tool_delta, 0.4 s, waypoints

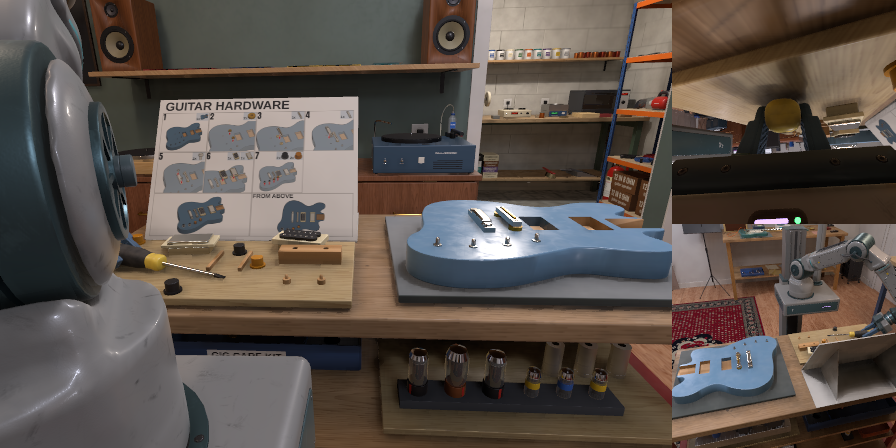R -345 241 595, 71 66 -23, 31 -1 95, 32. Camera 1134, -1 31 95, 100 2 0

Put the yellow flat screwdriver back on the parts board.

R501500501500500500515
